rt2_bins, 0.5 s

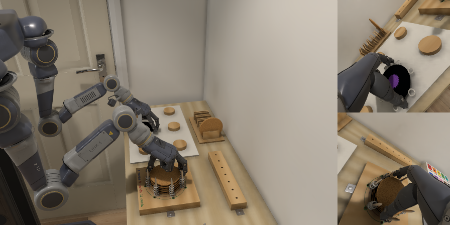R 483 -137 78, 0 0 -100, 98 -22 0, 96, tips 15 -11 123, 24 102 125, 6 106 125, -10 42 59, -21 40 53. L 429 197 33, 3 -1 -100, -95 30 -3, 96, tips 15 12 123, 24 -105 124, 7 -107 126, -10 -41 66, -22 -39 60. Base. Camera 402 -830 704, 12 86 -50, 99 -15 -3

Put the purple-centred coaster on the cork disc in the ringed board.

0 130 128 128 128 128 128 0 128 128 128 128 131 128 128 128 128 128 127 131 128 128 131 127 128 127 129 132 128 42 129 119 130 128 131 129 128 132 129 128 128 128 128 128 127 128 128 128
